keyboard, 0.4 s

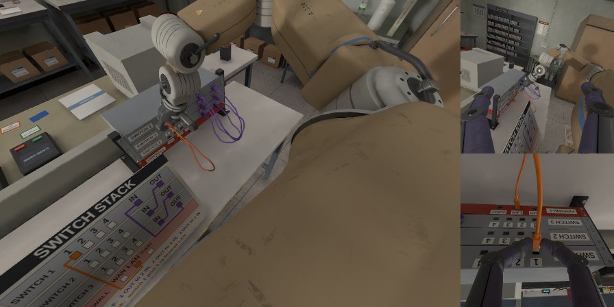R -207 406 390, -43 86 28, -62 -6 -78, 8, tips 0 -14 146, 0 11 146. L -346 90 -15, 48 7 88, 85 -30 -44, 126, tips 0 75 146, 0 -74 147. Base. Head -50 56. Camera 1415, 0 83 56, 100 0 0

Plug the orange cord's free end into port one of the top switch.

R> a10 f1 w5 i3 e2 l3 x8 L> a1 s1
